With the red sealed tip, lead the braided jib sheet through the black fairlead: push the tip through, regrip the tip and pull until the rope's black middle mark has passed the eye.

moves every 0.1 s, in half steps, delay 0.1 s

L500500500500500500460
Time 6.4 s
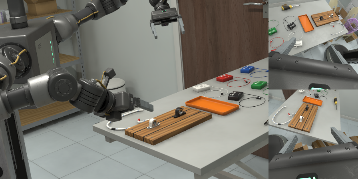C518 R489619566554553566584470455110e389589511 L530595730512566425401505488110e461562801

L495508486504492502460
L490516465508478503460
L484526443514464505500
L479532427516452507460
L475538417519446509460
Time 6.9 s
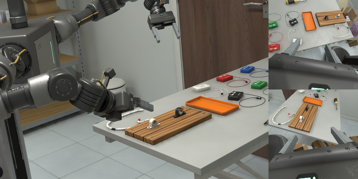C518 R489619566554553566584470455110e389590511 L527600721524572435405503469073e461564802

L472540414519444511460
L472540414519442513463
L470540412517442517500e565446384
L466540410515442519500e555422360
L466540414513442519500e538410341
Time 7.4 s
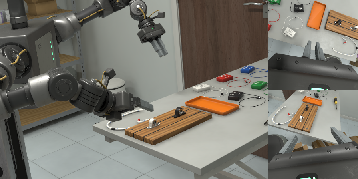C518 R490619566554553565584470455110e389590511 L518612695541586469437502422015e477552775

L464540414511442519500e521414332
L462538414507442522500e507432331
L462538412506442524500e497454334
L462540410506442524500e492478340
L460540410502442524500e486494353
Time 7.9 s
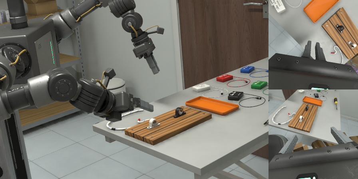C518 R489620566554553565584470455110e389590511 L509623671531595496486501401015e479537730

L460538408497442522500e490516372
L460538408495442522500
L460542408493442522500
L462548414491444523500e490546414
L469556426491448519500e494548434
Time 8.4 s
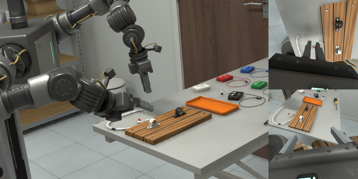C518 R489619566554553565584470455110e389589511 L499633648511599504535500406015e477544705

L477556447493458514500e503554460
L486550469493470510500
L495534484494482506500
hold
hold
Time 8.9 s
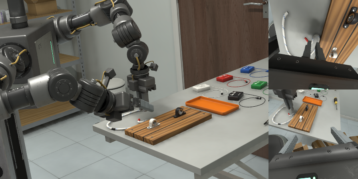C518 R490619566554553565584470455110e389589511 L495645638500600500561500421015e477556694

hold
hold
hold
hold
hold
L502518504
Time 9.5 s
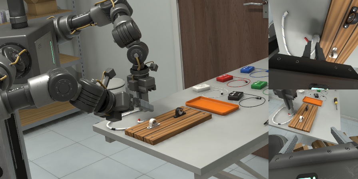C518 R489619566554553566584470455110e389589511 L495645638500600500561500421015e477556694

L502538506
L502546504
L502540502
L500532500
L500522500
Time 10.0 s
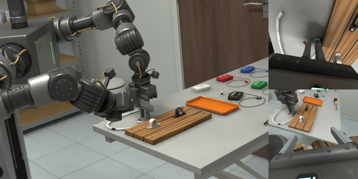C518 R490619566554553566584470455110e389589511 L495654638500600500561500421015e479563694

L500512502
hold
hold
hold
L500500500500500500485
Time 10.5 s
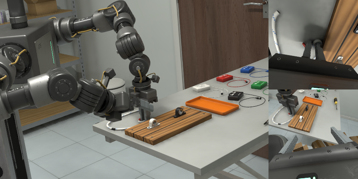C518 R489619566554553566584470455110e389589511 L495657638500600500561500421015e480564694

hold
hold
hold
L500496500
L502478500496504496500
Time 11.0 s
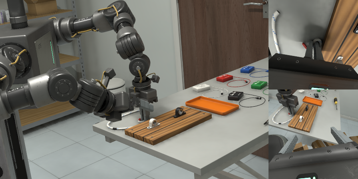C518 R489619566554553566584470455110e389589511 L495657638500600500561500421007e479564694

L506456498491508493500
L519448489487512487500
L538454473485516483500
L561470452484520477500
L580484437484520473500e486496473
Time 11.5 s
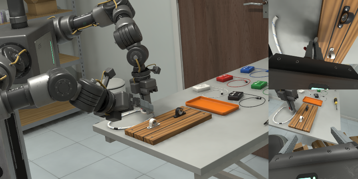C518 R489619566554553566584470455110e389589511 L501646634510599490551486415007e479557697

L588490430482520471500
L590488430482520471500
L588488430482522471500
L584488432482524471500
L561492454490536475500
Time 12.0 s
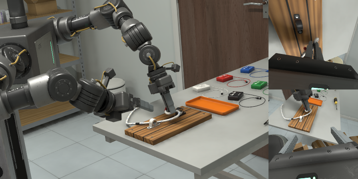C518 R489619566554553565584470455110e389590511 L522643617529592473530464411007e477561690

L533496480501550478500e509512507
L499500508511558485500e514498523
L474504532519560491500e514486531
L461504541526558494500e508476528
R502500504500498500500 L455504545528558496500
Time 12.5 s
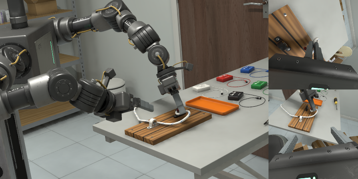C518 R490619566554553566584470455110e389590511 L528642614528588462482466408007e478562693

R515506521496492502500 L455506547528558498500e501476518
R533514542492484507500 L455508549528558498500
R552518561489474511500 L459508549528556498500e494476504
R559520574485468513500e653522544 L461506549528556496500e494476502
R561520582485466513500e645480549 L469508542524560496500e498488502
